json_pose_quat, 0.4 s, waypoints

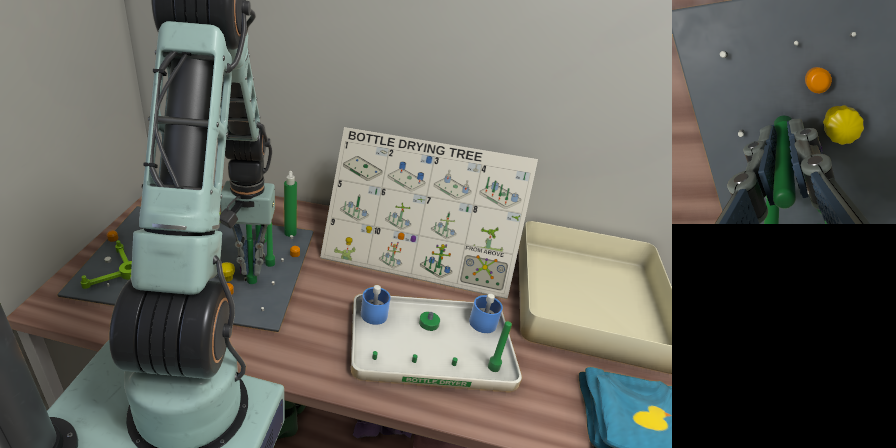R 446 97 56, 0 0 -100, -22 97 0, 11. Base. Camera -325 -262 747, 80 19 -57, 27 -96 5
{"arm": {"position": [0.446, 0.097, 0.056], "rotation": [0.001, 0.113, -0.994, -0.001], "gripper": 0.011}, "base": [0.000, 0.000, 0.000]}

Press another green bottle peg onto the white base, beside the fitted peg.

{"arm": {"position": [0.373, -0.040, 0.088], "rotation": [0.003, -0.059, -0.998, 0.004], "gripper": 0.000}}
